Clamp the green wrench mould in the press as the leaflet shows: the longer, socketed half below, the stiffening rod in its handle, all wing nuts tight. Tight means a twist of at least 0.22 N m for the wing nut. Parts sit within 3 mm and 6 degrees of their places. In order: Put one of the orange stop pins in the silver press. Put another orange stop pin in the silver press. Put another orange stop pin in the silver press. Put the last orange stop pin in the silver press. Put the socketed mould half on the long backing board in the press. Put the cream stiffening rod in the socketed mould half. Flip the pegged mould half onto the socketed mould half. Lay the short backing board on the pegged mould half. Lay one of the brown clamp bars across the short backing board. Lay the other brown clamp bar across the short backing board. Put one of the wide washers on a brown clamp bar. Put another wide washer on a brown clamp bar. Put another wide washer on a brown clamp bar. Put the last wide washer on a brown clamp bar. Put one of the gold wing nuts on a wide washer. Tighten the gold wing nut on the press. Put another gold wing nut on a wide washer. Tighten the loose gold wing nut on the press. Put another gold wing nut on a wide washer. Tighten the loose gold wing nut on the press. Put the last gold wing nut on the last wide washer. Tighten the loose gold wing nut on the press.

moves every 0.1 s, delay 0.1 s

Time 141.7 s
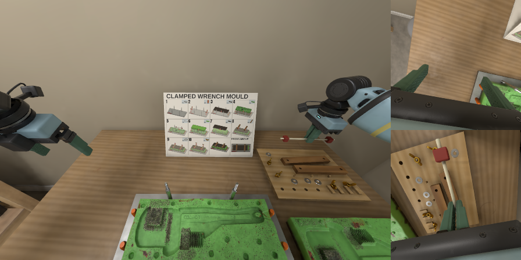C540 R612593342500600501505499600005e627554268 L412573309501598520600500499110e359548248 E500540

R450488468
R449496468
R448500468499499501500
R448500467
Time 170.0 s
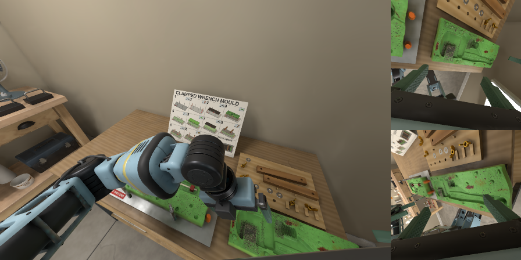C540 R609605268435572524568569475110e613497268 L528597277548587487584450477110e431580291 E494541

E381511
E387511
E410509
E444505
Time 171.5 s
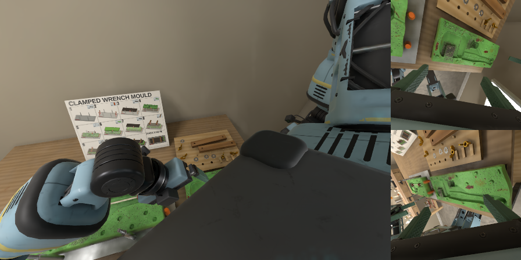C544 R572604320432572486571569515110e575496323 L498596285548587514583450525110e408579246 E462544

E618489
E611489
E587491
E553495
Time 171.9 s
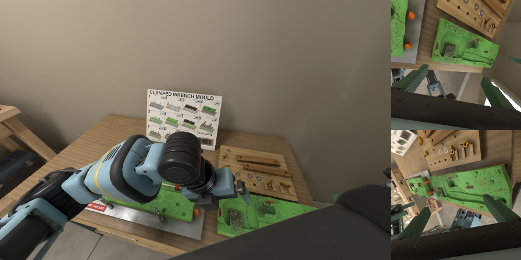C541 R606605276433572519570569481110e610497277 L524597279549587491585450484110e426580286 E489541

hold
hold
hold
hold
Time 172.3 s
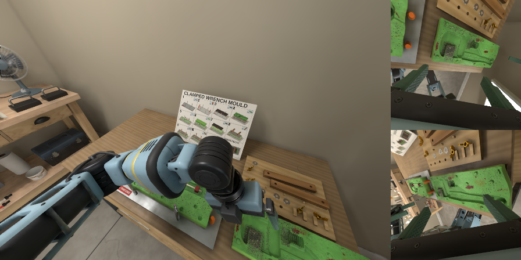C540 R613605256438572531565569469110e617497256 L533598274546587482581450469110e438580298 E500540

hold
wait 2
Le495486505
Le492473510
Le491468510
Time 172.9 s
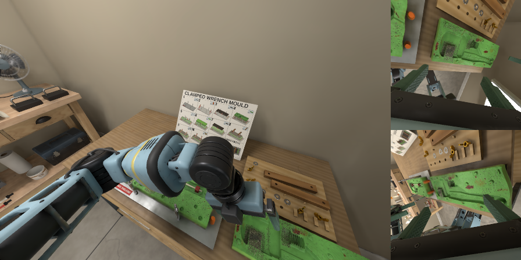C540 R613605256438572531565569468110e617497256 L533598274546587482581450469110e437578299 E500540

L500500500e493469508
Le494467507
L500499500e495468505
Le497476503
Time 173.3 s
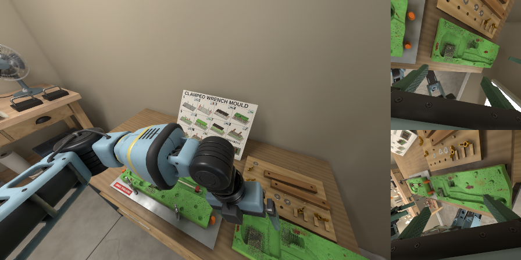C540 R613605256438572531565569468110e617497256 L533598274546587482581451469110e434564303 E500540

hold
L500501500
hold
hold
R502502496 L501504499500501500500
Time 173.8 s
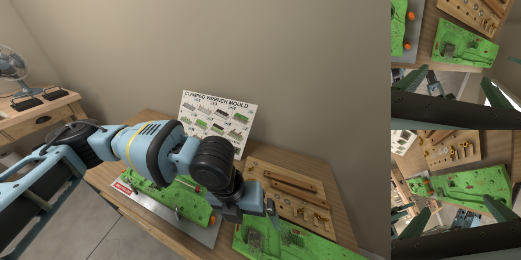C540 R613605256438572531565569468110e617497256 L533598274546587482581451469110e433558304 E500540

R505504491e509502489 L501510498500502500500
R509508484e515504481 L503519497500503500500
R513511478e518510482 L504526496500504499500
R515512475 L504531495500504500500
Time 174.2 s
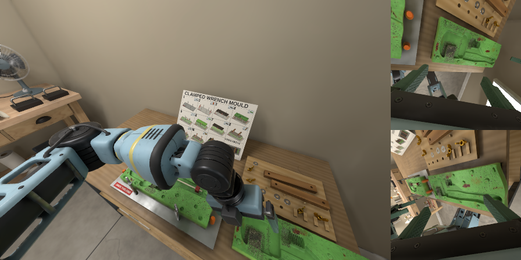C540 R615607252438572531565569468110e621498252 L534602274546587481580450467110e434561303 E500540

R514511477 L504529497500504500500
R510509483 L503522498500503500500
R506505489 L501513498500502500500
R502502495 L501505499e501499500
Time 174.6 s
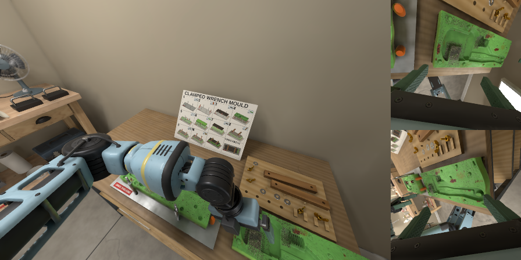C540 R621612242438572531565569468110e627504247 L535614272545587478578450463110e435568302 E500540

hold
hold
R500500500
R500501500500500501500 L500501501
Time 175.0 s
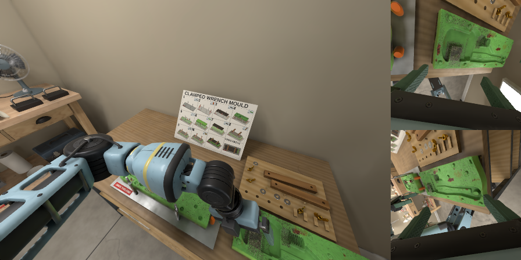C540 R621613241438572531565569468110e628505246 L536616271545587478578450462110e436568302 E500540

R501504501501500504500 L502505504500500499500
R502510502503500508500 L506512508499500498500
R504519504507500514500 L512523514498500496500
R505526505509500519500 L517533519498500495500
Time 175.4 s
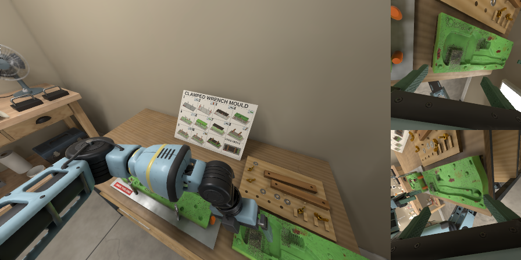C540 R622616242432565533558576471110e632509244 L538619274547585477576448462110e436570302 E500540

R504530505509500519500 L516537515498500496500
R501531504508500516500 L512535509499500497500
R498524502505501510500 L507526503
R497516501503501505500 L503519500
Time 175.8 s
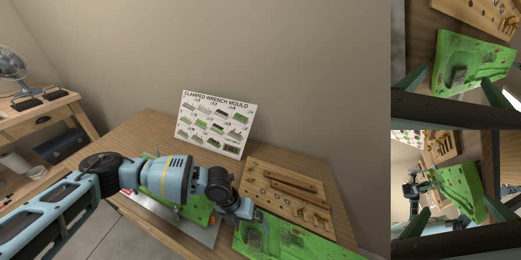C540 R623629244418540540536592482110e643532233 L544634280551582474574443464110e438581298 E500540

R496508502501500502500 L502509499e503502500
R495503503 L502503499
R495500503 L503501498
R494500503 L505500497
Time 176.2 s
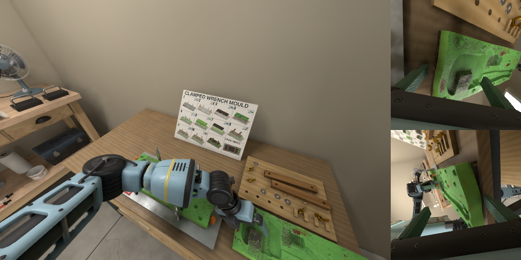C540 R621631245416537541533593483110e645538229 L545637279551582475574443464110e440583297 E500540

R494500503 L506500497
R494499503 L505500498
R495499503 L504500498
R495498503
